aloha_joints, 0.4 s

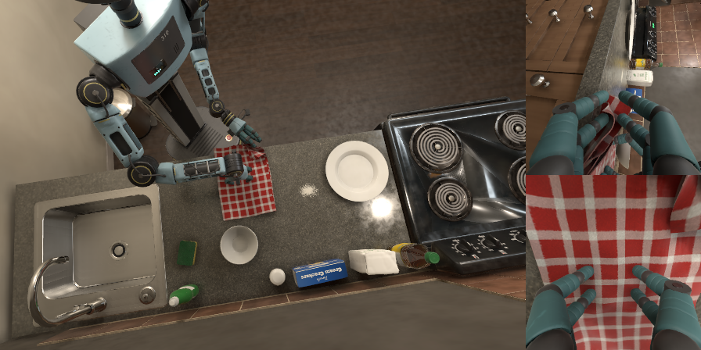R joints 51 28 -70 79 56 -83 2, 499 -139 927, 1 -1 -100, 71 71 0, 50, tips 19 -33 130, 19 33 131, -19 33 131, -19 -33 131. L joints -17 -2 -34 92 -93 -31 -91, 465 27 944, 97 -5 -24, 24 -1 97, 12, tips 18 14 131, 19 -14 131, -19 -14 131, -19 14 131. Torso joints 863. Camera 740 -278 2153, -13 17 -98, 81 59 -1
[-0.301, -0.041, -0.591, 1.604, -1.626, -0.538, -1.593, 0.10, 0.018, 0.014, 0.131, 0.019, -0.014, 0.131, -0.019, -0.014, 0.131, -0.019, 0.014, 0.131, 0.895, 0.487, -1.227, 1.382, 0.985, -1.454, 0.040, 0.45, 0.019, -0.033, 0.130, 0.019, 0.033, 0.131, -0.019, 0.033, 0.131, -0.019, -0.033, 0.131, 0.863]

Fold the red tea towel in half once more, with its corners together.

[-0.291, -0.033, -0.582, 1.596, -1.620, -0.530, -1.586, 0.11, 0.018, 0.014, 0.132, 0.019, -0.014, 0.131, -0.019, -0.013, 0.131, -0.019, 0.014, 0.131, 0.894, 0.485, -1.228, 1.377, 0.984, -1.453, 0.039, 0.46, 0.019, -0.033, 0.131, 0.019, 0.034, 0.131, -0.019, 0.034, 0.131, -0.019, -0.033, 0.131, 0.862]
